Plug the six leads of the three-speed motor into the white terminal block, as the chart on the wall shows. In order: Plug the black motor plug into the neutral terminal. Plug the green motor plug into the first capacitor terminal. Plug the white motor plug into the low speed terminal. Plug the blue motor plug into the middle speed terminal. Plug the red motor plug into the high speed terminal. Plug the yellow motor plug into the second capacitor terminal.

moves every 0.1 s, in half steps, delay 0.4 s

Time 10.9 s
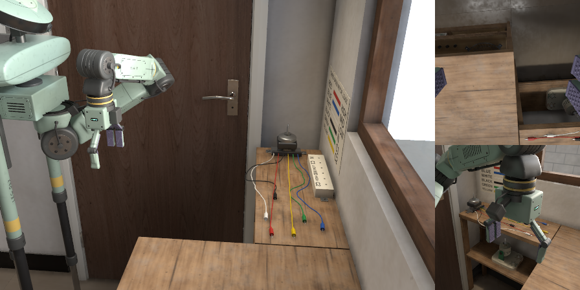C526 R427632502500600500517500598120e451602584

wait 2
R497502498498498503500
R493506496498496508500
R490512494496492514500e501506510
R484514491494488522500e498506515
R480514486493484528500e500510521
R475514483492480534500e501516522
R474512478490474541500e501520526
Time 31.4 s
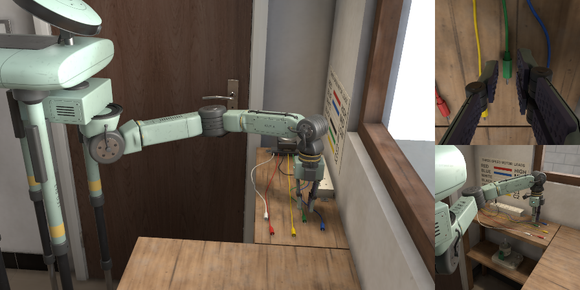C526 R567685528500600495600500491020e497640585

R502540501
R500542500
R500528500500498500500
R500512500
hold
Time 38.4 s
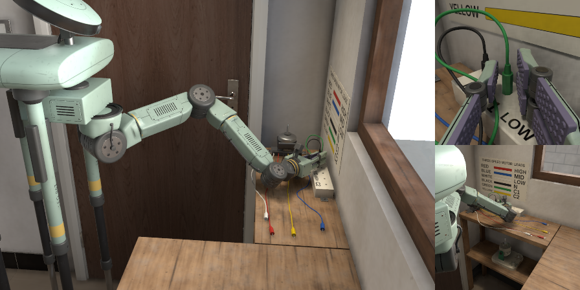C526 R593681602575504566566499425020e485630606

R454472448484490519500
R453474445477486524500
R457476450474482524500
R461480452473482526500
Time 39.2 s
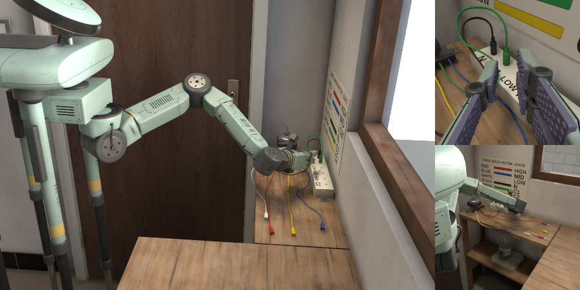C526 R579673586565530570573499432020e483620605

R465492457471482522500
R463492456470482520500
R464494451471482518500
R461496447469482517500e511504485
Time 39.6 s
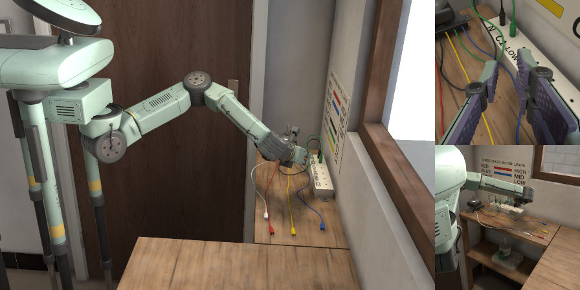C526 R572670576550553569581500441020e484618602

R461498447468482519500
R462498450469482517500e504496489
R462502450468482516500e501490491
R464502451467482513500e499494497
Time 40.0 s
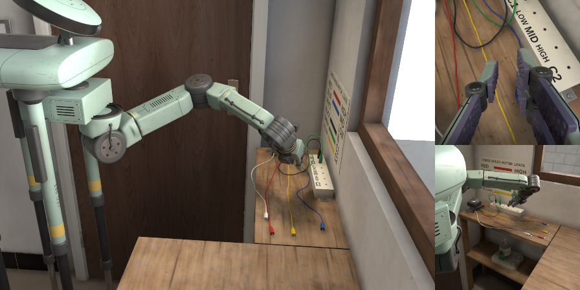C526 R565669566533572561588500452020e486619599

R465506452467482513500e501512505
R465510452465482512500e501520510
R464512454466482510500e496506511
R462514450466482510500e491502516
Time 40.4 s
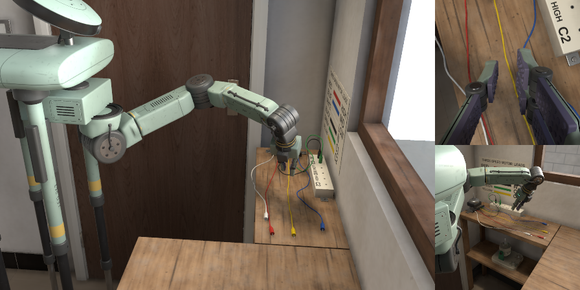C526 R557668556518587546593500463020e487618597

R463518448465484508500e492514521
R461528447465484508500e493532528
R459542446465486508500
R461552447471488506500
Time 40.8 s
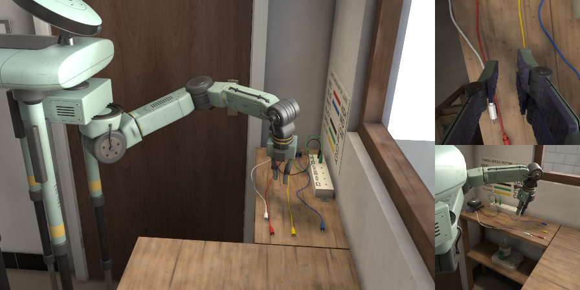C526 R549670546506597525597500476020e487620598

R473556463479494504500
R486546480489498503500
R494530494
hold
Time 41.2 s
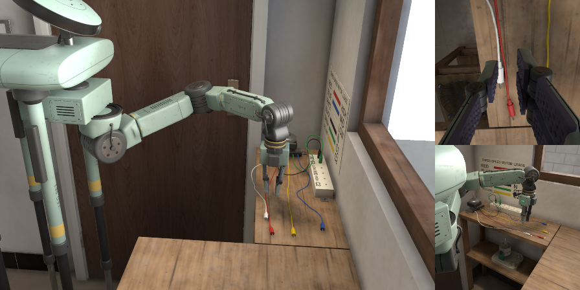C526 R542677535500600502599500486020e486625603

hold
hold
R500520500498502499500e497504505
R500540500499502497500
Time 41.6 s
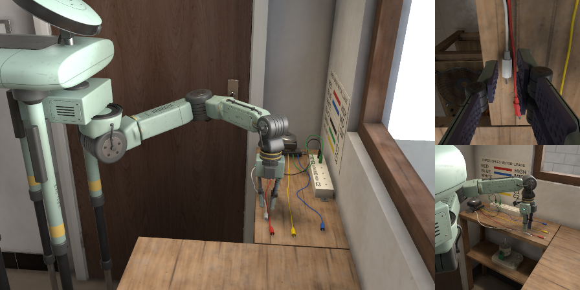C526 R539685531499600495599501488020e485633606

R499542502
R498528499
R500514500
hold
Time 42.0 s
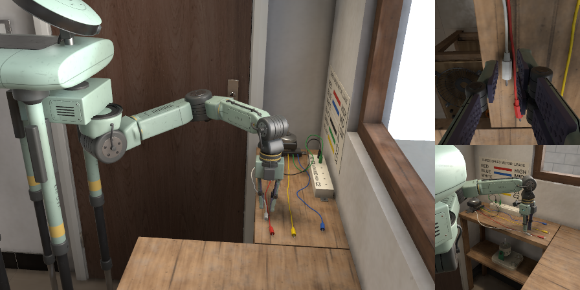C526 R539687531499600495599500487020e485634606

R500500500
hold
hold
hold
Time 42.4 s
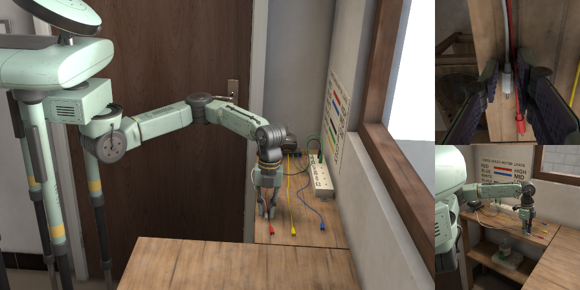C526 R539693531500600495599499487020e485637607

hold
R500500500500500500480
hold
hold
hold
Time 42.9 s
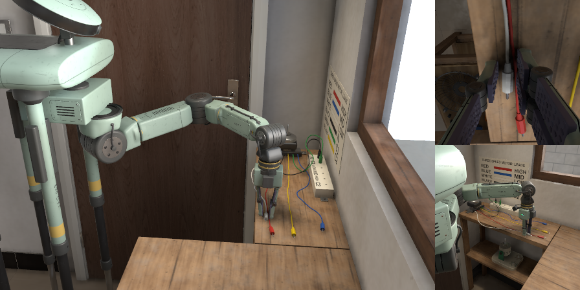C526 R539693531500600495599499487020e485637607

hold
hold
R503488502
R506468506504500500500
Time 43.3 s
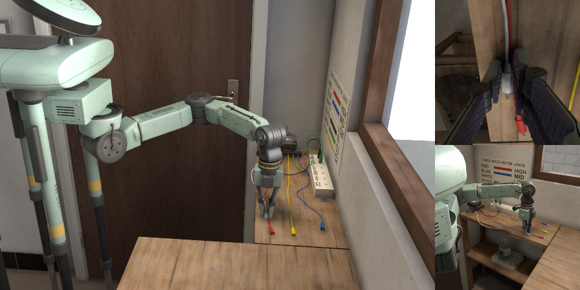C526 R539692531500600495599499487012e485637607

R516448516513500498500
R530438529525500496500e509440468
R540442539534496494500e513436457
R543452541537494492500e513440454
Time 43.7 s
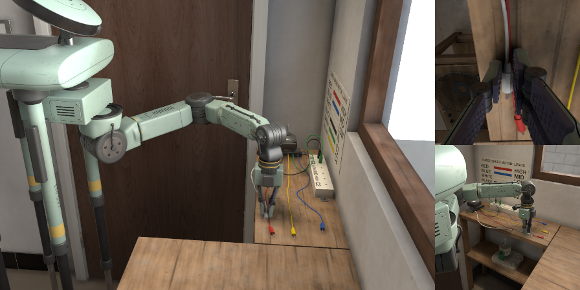C526 R539691531500600495599499487012e485637607

R542466543537494492500e512452456
R540474542538494490500
R539478541538494487500
R538480538537494484500
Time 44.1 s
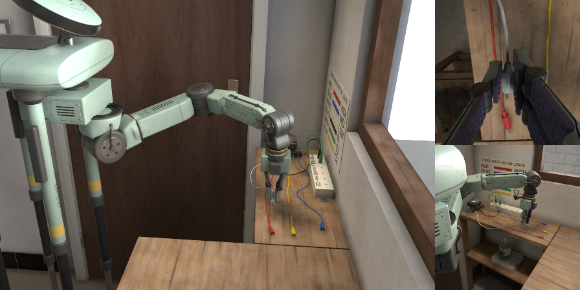C526 R545679538502599512599499489012e487627602

R537482540535496483500
R537484540535496483500
R540484542533498482500
R543484546534500481500e502484476
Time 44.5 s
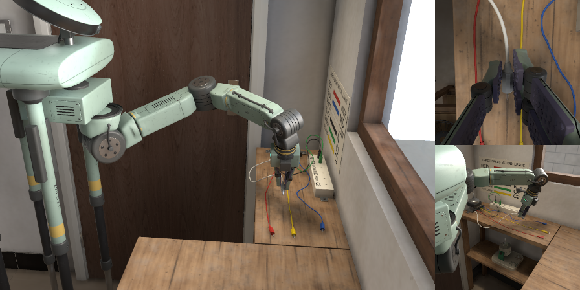C526 R553674546508592538600494492012e489619593

R545486549533502480500e499484481
R549486551531504479500e500490488
R549488554533510480500e499492495
R548492553531514483500e497494501
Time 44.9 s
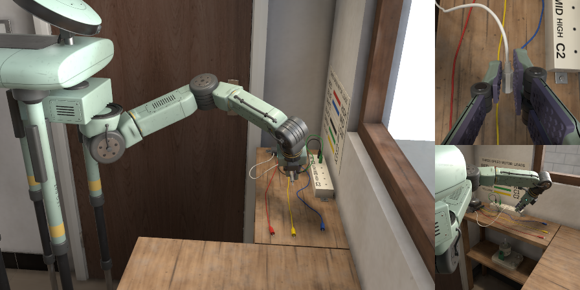C526 R561671555517579559599485492012e491615586

R546496552531518486500e496496507
R546496552529522489500e495498513
R544498548528526491500e493502519
R540500546529526494500e493512528
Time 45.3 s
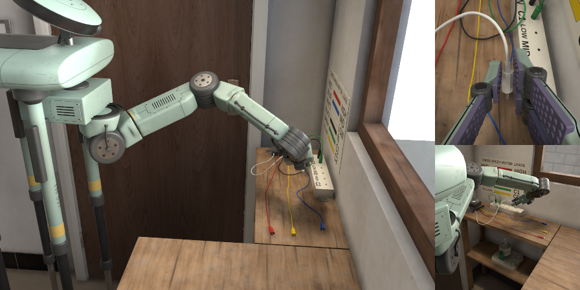C526 R571668566530560574595474483012e491613584

R538504545530526497500e493520535
R535508543529526498500e493526540
R534510541529526498500e492530542
R532512540529526498500e492534542
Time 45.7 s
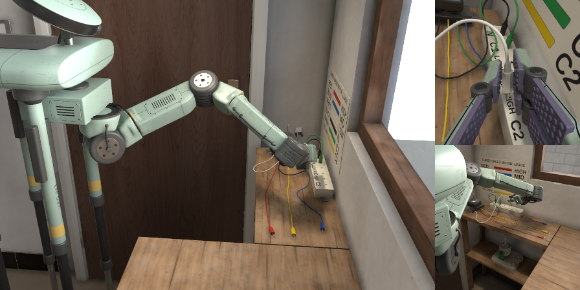C526 R580667576545541579589473463012e490613586

R529518538529526498500e489534542
R525526533529526498500e490538541
R518530524528524500500e493536533
R513534514525522501500e495524520
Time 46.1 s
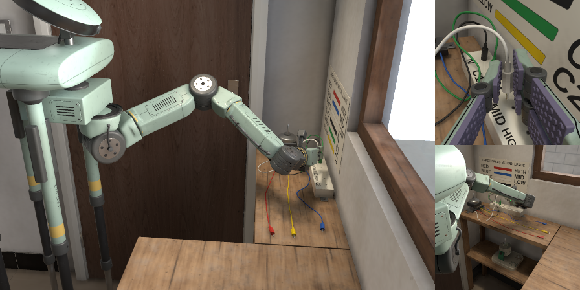C526 R587669585560524576580482443012e489618593

R506528506519516499500
R502514504
hold
hold
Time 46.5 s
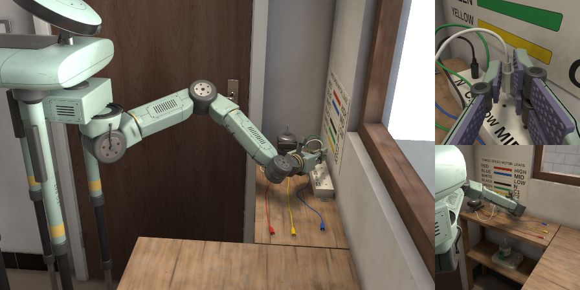C526 R592674591572510569569495428012e487625601

hold
R500500500
hold
R500504500
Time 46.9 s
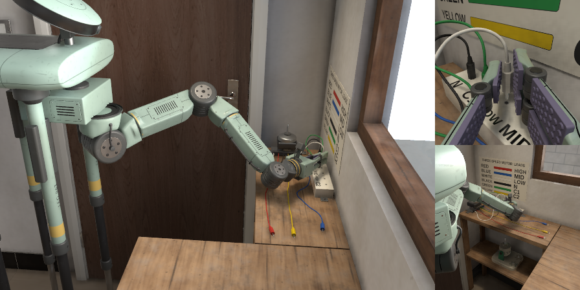C526 R593676592576505565565499424012e487627602

R500508500503500499500
R500512500
R500514500
R500520500
R500528500
R500536500
